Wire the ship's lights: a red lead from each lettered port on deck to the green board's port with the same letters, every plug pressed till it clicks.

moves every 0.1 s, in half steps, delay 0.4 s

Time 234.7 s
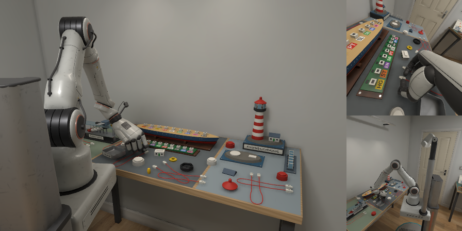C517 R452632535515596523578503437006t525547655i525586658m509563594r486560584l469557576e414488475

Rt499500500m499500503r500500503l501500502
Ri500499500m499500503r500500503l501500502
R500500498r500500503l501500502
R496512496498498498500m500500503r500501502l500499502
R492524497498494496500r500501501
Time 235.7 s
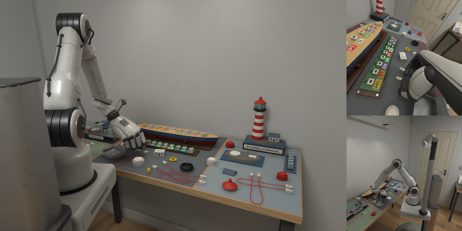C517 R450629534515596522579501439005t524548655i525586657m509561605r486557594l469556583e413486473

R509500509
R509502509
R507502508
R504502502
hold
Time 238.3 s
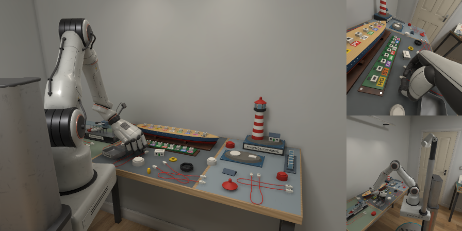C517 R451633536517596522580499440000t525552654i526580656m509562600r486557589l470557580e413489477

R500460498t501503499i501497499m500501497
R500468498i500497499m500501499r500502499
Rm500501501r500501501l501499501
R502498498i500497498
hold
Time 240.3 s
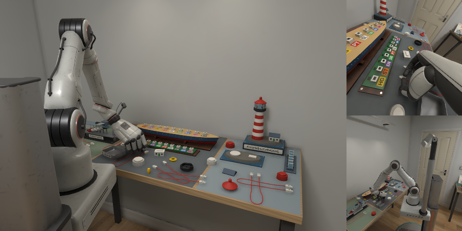C517 R451633536517596522580499440000t525552654i526580657m509564590r486560580l469559573e413489477

Rt500497500i500503500
Rt500496500i500504500
Rt500498500i499503500m500500503r499499502l501499502
Rm500499508l501497504
Rm500500509r500496505l500499503
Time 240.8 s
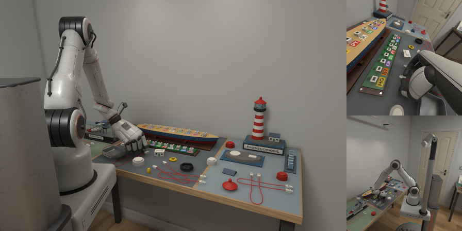C517 R451633536514596524580503440000t525551654i526582656m509563591r486560581l468559574e414488476

Rm500499508r500496505l501497504
Rm500499505r500497505l502497504
R500490498m499500503r500500503l502498504
R500478496m499500503r500500503
R497468490r500500503l500500502
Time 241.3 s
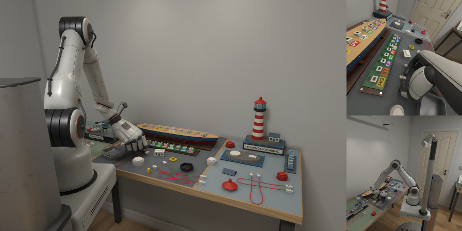C517 R451633536514596524580503440005t525548654i525585657m509562599r486557586l469557577e414488476

R495466486r500500502l500500502
R495476490m500501501r500501502l500501502
Rm500501501r500501502
Rl500501501
R502500498
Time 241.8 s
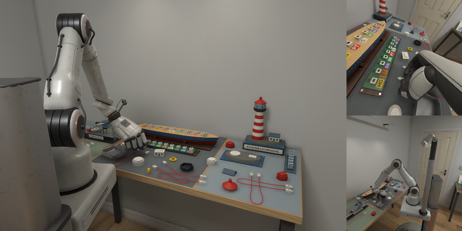C517 R451628535514596524580504441004t525548654i525586657m509561604r486556592l470554582e414485472

R502500498
R502510502506498494500
R501522508511496487500
R499526508513496485500
R500524506511496487500
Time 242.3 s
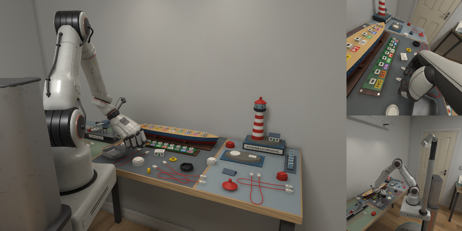C517 R450626535514596524580503440005t525548654i525586657m509561605r486557594l470555584e413484470

R500516504507496491500
R502510502
R502504500
hold
R500500498
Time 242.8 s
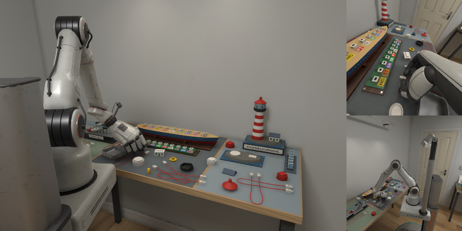C517 R451632537523592533582500443005t525548654i525586657m509561605r486557594l470555584e411487475

Ri501500500
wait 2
R500498498i499499500
R500498496
R498498494
R498500494
R500502496
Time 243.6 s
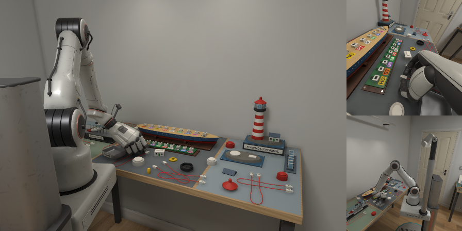C517 R451633538524591534583499444005t525548654i526586657m509562605r486557594l470555584e410489476

hold
hold
Rt500501500i500498500
R500500500t500505500i501495500
hold
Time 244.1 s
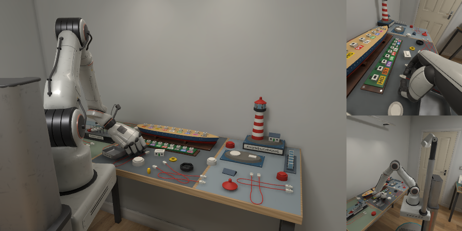C517 R451633537524591534583499444005t525548654i525586657m509562605r486557594l470555584e410489476

Ri501495500
Rt500499500i500499499
Rt500501499i500497498m500500499r500501499l500500499
Rt500503498i500496497m500500495r500500496l501500496
Rt500505498i500495498r500500496l501501496
Rt500503499i500497499m500500495r500500496l501501496
Rt500501500i500498500m500500496r500500496l501501496
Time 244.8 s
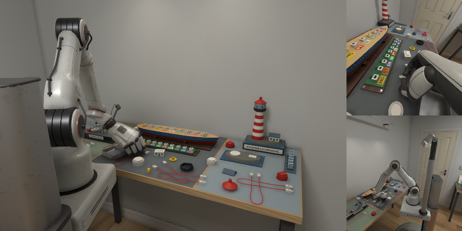C517 R450633537524591534583499444000t525552655i526581657m509562605r486557594l470555584e410489476

Rm500500496r500500496l500501497
Rm500500496r500501497l500501497
Rt500502499m500501498r499502498
Ri500498499
Rt500501500i500499500m500500501r500500501l500500501
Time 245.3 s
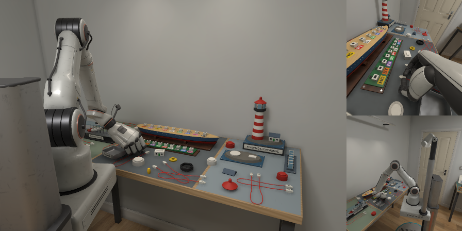C517 R450633537524591534583499444000t525552654i526580656m509562598r486557588l470556579e410489476

R502500498t500499500i500501500r501499501
hold
Rt500498500i500502500
Rt500497500i500503500
Rt500497500i499503500
Rt500497500i499503500
hold
Rt500498501
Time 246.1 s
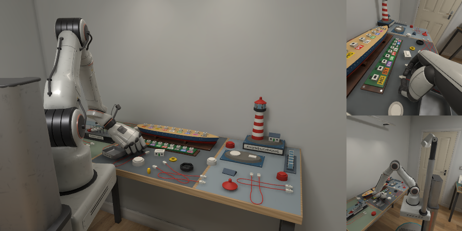C517 R451633537524591534583499444001t525550654i526582657m509562596r487557586l469557577e410489476

hold
hold
Ri500501501
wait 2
R500498500
R500496500i499500501
R502496502t500501500
R502498502t500502500i500499500
R502502502i500500499m500500503r499500503l500500502
R500504500l501498504
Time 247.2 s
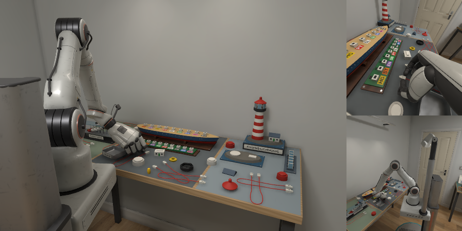C517 R450633537524591534583499444007t525546655i525586657m509562596r487557586l469557577e410489476

Rm500500503r499500503
Rm500500503r500500503l500500502
Rt499499500m500500503l500500501
hold
Rt499502500i500498500m500500505r500500503l501499503
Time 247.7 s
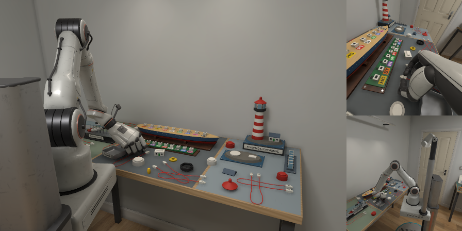C517 R451633538524591534583499444004t525549654i525586656m509562598r486557588l470556580e410489477

Rt499504500i500495500
hold
Rt500503501i501495501
Rt500498501i500499500
Rt500501499i500498498m500500499r500500499l500501499
Rt500503498i500497497m500500496r500500496l500501497
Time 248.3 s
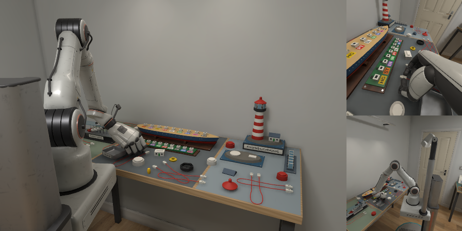C517 R451633538524591534583499444000t525551654i526583656m509561605r486557593l470555584e410489477

Rt500504498i501496498m500500495l501500496
Rm500500495r500500496l501501496
Rt500505499i501496499m500500495r500500496l501501496
Rm500500496r500500496l501501497
Ri500495498m500500496r500501496l500501497
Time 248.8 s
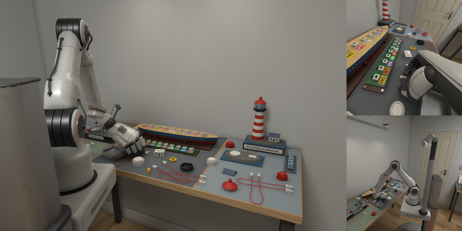C517 R451633538523591534583499444000t525551654i526581656m509562602r486557591l470556582e410489477

Rt500505498m500500496r500501496l500501497
Rm500500496r499501496l500501497
R502492498i501495498m500500496r499501497l500501497
R502480498
R502466498t501504498m500502498r500502498l500501498
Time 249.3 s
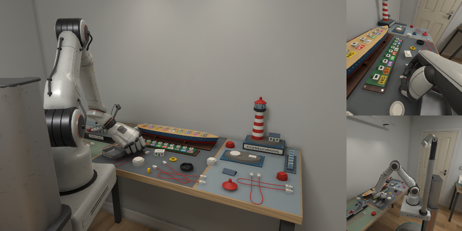C517 R451633538524591534583499444000t525552654i526580656m509562595r486558585l470557576e410489477

R502460498t500502499i500497499l500501499
R500470498i500498499m500501502r500501501l500500501
Rm500499503r500500502l501499503
Rm500499503r500500502
Rm500500502r500500502l501499502
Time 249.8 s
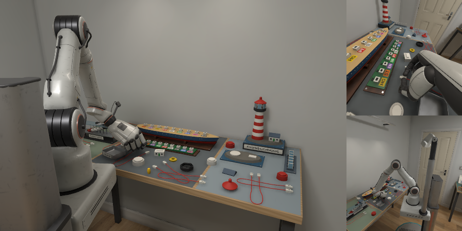C517 R451628538524591534583499444000t525552654i526580656m509563590r486559580l469559572e410487474

R502496500m500500502
R502484502502502500500
R503468508506506500500
R506456524508516495500
R509452541507526491500
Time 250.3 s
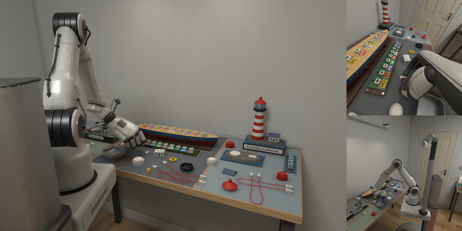C517 R451626538524591534583499444000t524552654i526581657m509563593r486560583l470558575e410485472

R510462555507538489500t501503499
R511476561505546492500i501496498m500500499r499500499
R513494561504550496500t501504499m500501498r499501498l500501499
R515506559506550498500i501495498m500501497r500501497l500501498
R514520551506544498500t501505498m500501497r500501497l500501498
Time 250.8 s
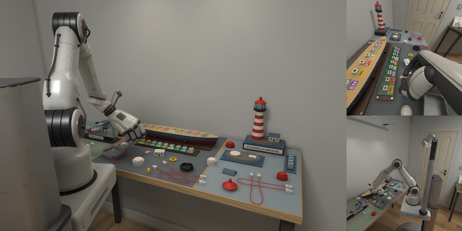C517 R453616545533588534573499432000t524552654i526581657m509563594r486560584l470558576e410485471

R511530539504534500500l500500498
R508534525502520502500t501506498i501494498m500500498
R505530512500508502500r500501499
R502518504
Rt501505498i501495497l501501500
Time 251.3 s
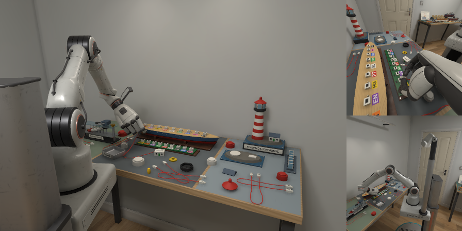C517 R456617560548586519537499407000t525552654i526580657m509564591r486560581l469559573e412503490

Rt500503498i500497498l501500500
Rt500503499i500498499m500500502r500499502l501499502
Rm500499504r500499503l501499503
Rm500499504r500499503l501499503
Rm500500503
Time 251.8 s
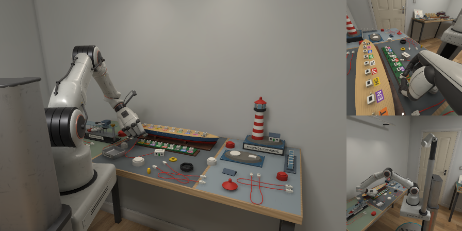C517 R457622562549586515531500405000t525552655i526580657m510564589r486561580l469559572e413512496

hold
hold
R502506496502500498500
R502512496
R500510496
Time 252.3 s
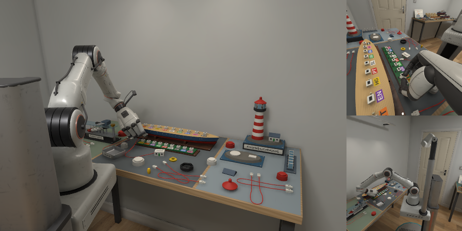C517 R457622562548586516531500405000t524552655i526580657m510563594r486560583l469558576e413512496

hold
hold
hold
R502504500
R502510502
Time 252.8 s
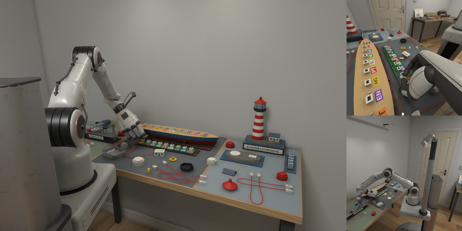C517 R457624562549585516531500405000t524552655i526580657m510563594r486560583l469558576e413513497

R500512500
R500510498
R500510498
R502510498
R500510498
R500512498i501496498
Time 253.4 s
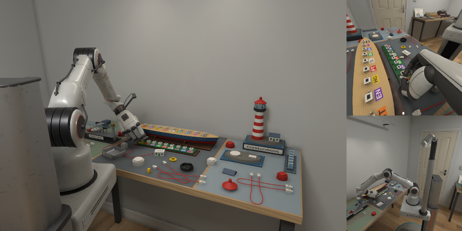C517 R457626562549586516531500405000t524552655i526580657m510563594r486560583l469558576e413514497

R500510498503500490500t500504499m500500499
R500506498506500477500i501495498m500500498r499500498l500501498
R498504498507500481500t500505498m500500497r499501497
Rt500506498i500494498m500501497l500501498
Ri501494498r500501498l500501498
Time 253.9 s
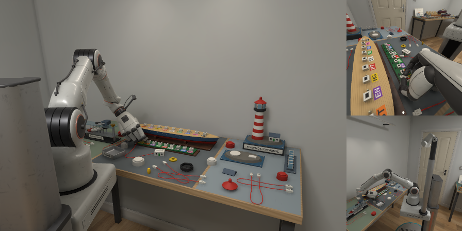C517 R457629562550585517531500405000t525552654i526580656m510563594r486560583l469558576e413515498

Rm500501498
Rt501508496i502492496m499500500l501500500
R502502496t502516492i503484491m500499502r500499501l501499502
Rt503524487i504477486m500499502
Rt503525487i504476486m500499500l501500500
Rm500500498r500501499
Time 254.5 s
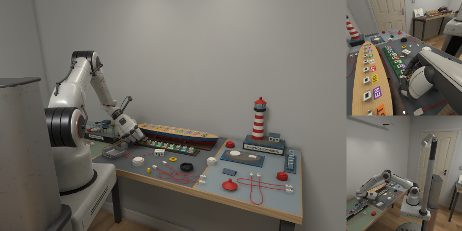C517 R457629563558579520531500405000t525552654i526580657m510564590r486561580l468559572e410517499

Rm500501498r500501498l500501499
hold
R502498498t504525486l500500499
R502494496
R502484496
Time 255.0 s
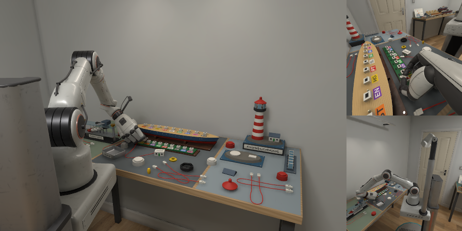C517 R457629563558579520531500405000t525553654i526580656m509563590r486560581l469559573e410517499

R500476498t503521489i504480488m500500499r500501499l501501499
R500478498t502517492i503484491m500501497r499502497l500501498
R502482498t502513494i502487494l500501498
R502476498502502502500t502511495i502489495m500500499r500501499l501500500
R502464498504502504500i502489494m500499501r500500501
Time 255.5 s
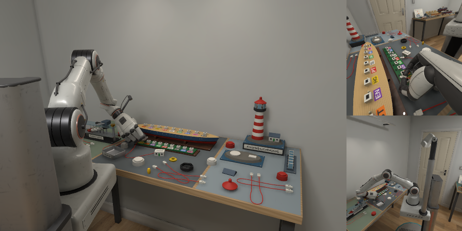C517 R457627562558579519531500405000t525553654i526580656m509564589r486561580l468559572e410516498

R502450498508504505500
R502440498511506507500
R502428498513508511500t502513494i503488493m500500501l500499501
R502416496515508515500t501512494i502489494
R504400496519510519500t501513494i502488494r500499500
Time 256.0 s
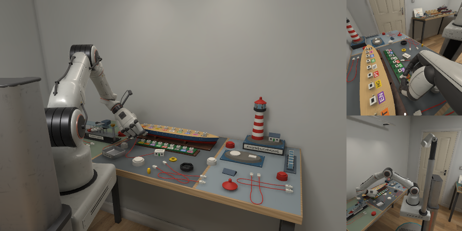C517 R457619562557580521530503405000t525553654i526580657m509564587r486562578l469560571e411511496

R504390494522512520500
R504378496526512522500t502513494
R504366494530512526500t503515492i503485491
R503362490532510528500i503485492r500501500
R505360488534510527500
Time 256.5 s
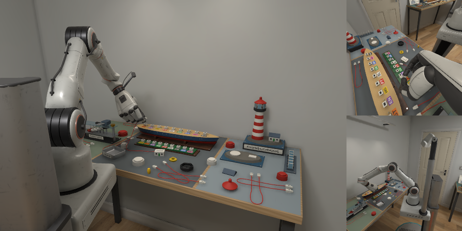C517 R457597563548582530521522405000t525553654i526580657m509564588r486561579l468559572e414495484

R504368478534510527500t502518491i503483490
R504378468534510525500t503521489i504481488l501500500
R503392456530508524500t503523488i504479487
R502410444526506522500t504525486i505476485
R501424434523508518500
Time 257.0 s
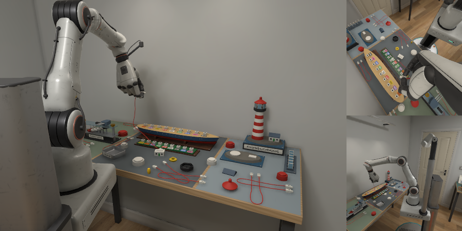C517 R457560562533580551502553415000t525553654i526580656m509564588r486562579l468559572e419477459

R498440426519508517500t503521489i503479488
R498456426515508515500t503520490i503481489
R498470426511508513500t504522488i504478487
R498484426509508509500t504525486i504476485
R498496428507508508500
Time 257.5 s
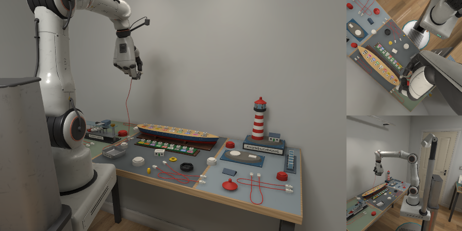C517 R456534549522569569483572433000t525553654i526580656m509564588r486562579l469559572e417469431

R499508430503508508500t504523487i504478486
R499514438500506506500i504477486
R501512464498504502500t505525486i505476485
hold
hold
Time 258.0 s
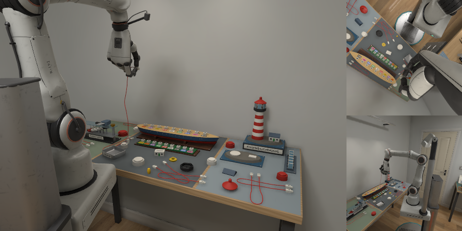C517 R455528529521563575471577444000t524553654i527580657m509564588r486562579l469559572e410469407

R500500502t504521489i504480488
Rt503517491i503484491m500501498r499501498l500501499
Rt502513494i502487494l500501498
Rt502511495i502489495m500500499l500501499
Ri502489494m500500501r500499500l501500501
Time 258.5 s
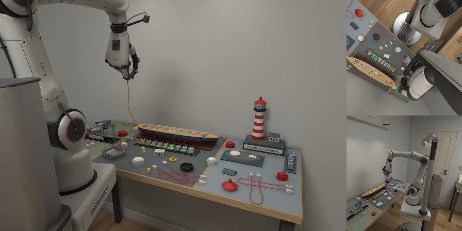C517 R455530522522563574469577444000t525553654i526580656m509564588r486562579l469559572e406470400

hold
hold
hold
hold
Rm500499501r500500501l501499501
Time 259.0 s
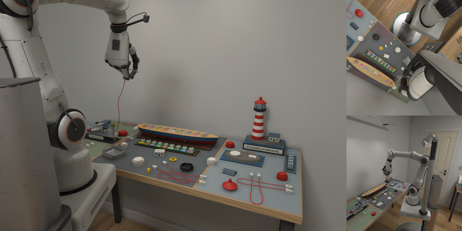C517 R455530522522563574468576444000t525553654i526580657m509565587r485562578l468560571e407470401

hold
hold
hold
hold
hold
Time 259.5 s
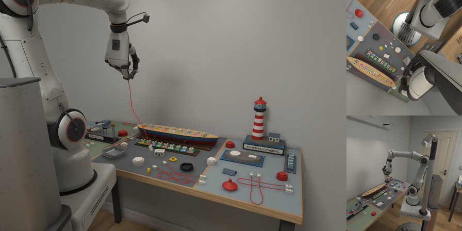C517 R455530522522563574469576444000t525553654i526580657m509564588r486561579l468560572e407470401

hold
hold
hold
hold
hold
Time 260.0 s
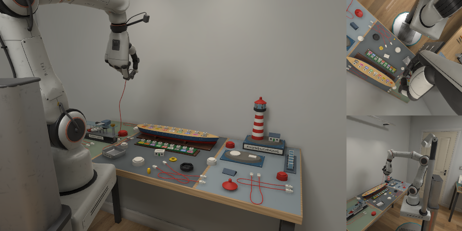C517 R455530522522563574469576444000t525553654i526580657m509564589r486561579l469559572e407470401

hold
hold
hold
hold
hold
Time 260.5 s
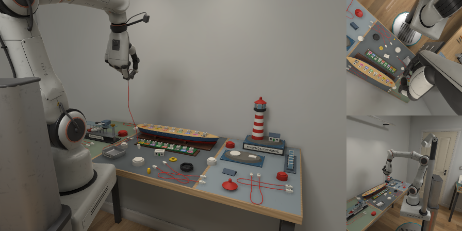C517 R455530522522563574469576444000t525553654i526580657m509564589r486561579l469559572e407470401

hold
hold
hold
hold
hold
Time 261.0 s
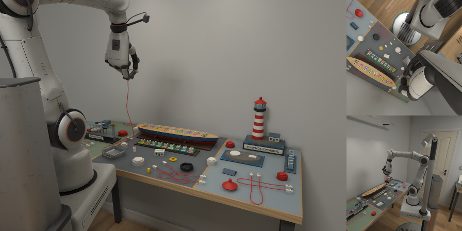C517 R455530522522563574469576444000t525553654i526580657m509564589r486561579l469559572e407470401

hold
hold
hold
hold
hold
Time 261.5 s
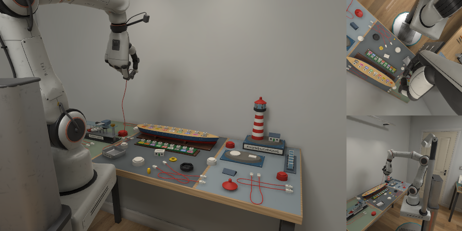C517 R455530522522563574469576444000t525553654i526580657m509564589r486561579l469559572e407470401

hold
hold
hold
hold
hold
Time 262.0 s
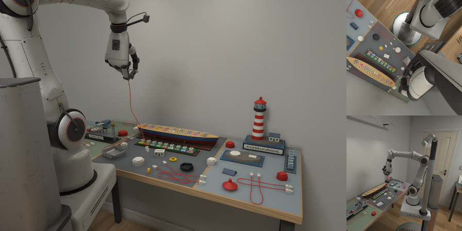C517 R455530522522563574469576444000t525553654i526580657m509564589r486561579l469559572e407470401

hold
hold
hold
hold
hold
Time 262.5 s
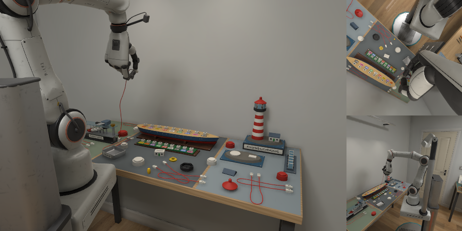C517 R455530522522563574469576444000t525553654i526580657m509564589r486561579l469559572e407470401

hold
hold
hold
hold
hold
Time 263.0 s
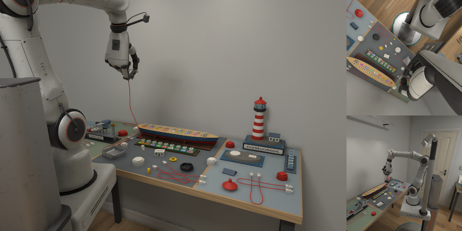C517 R455530522522563574469576444000t525553654i526580657m509564589r486561579l469559572e407470401

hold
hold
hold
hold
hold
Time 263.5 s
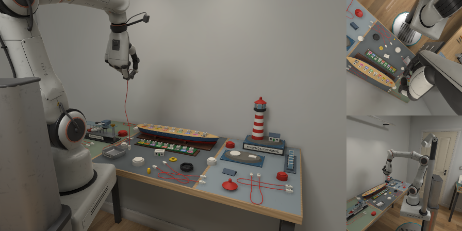C517 R455530522522563574469576444000t525553654i526580657m509564589r486561579l469559572e407470401

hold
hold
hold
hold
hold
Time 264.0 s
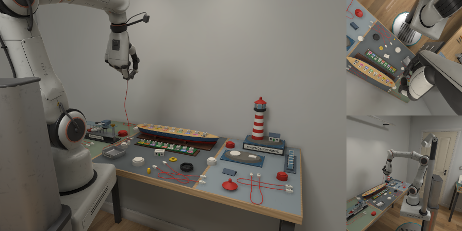C517 R455530522522563574469576444000t525553654i526580657m509564589r486561579l469559572e407470401

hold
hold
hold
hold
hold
